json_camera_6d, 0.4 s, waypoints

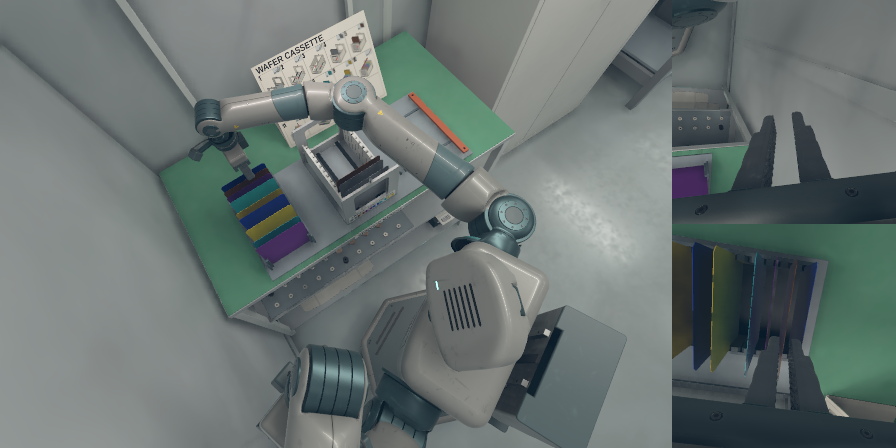R -266 -155 1073, 11 37 92, -53 -76 37, 12. L -84 302 589, -30 51 81, -59 57 -58, 20. Base. Camera 1948, -12 -37 -92
{"right": {"position": [-0.266, -0.155, 1.073], "rotation": [-0.838, 0.535, -0.107, -0.533, -0.762, 0.368], "gripper": 0.012}, "left": {"position": [-0.084, 0.302, 0.589], "rotation": [0.753, 0.644, -0.131, -0.587, 0.569, -0.576], "gripper": 0.020}, "base": [0.000, 0.000, 0.000]}

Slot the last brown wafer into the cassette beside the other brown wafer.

{"right": {"position": [-0.260, -0.139, 1.108], "rotation": [-0.839, 0.534, -0.109, -0.533, -0.762, 0.368], "gripper": 0.012}, "left": {"position": [-0.084, 0.302, 0.589], "rotation": [0.753, 0.645, -0.130, -0.587, 0.569, -0.576], "gripper": 0.020}, "base": [0.000, 0.000, 0.000]}
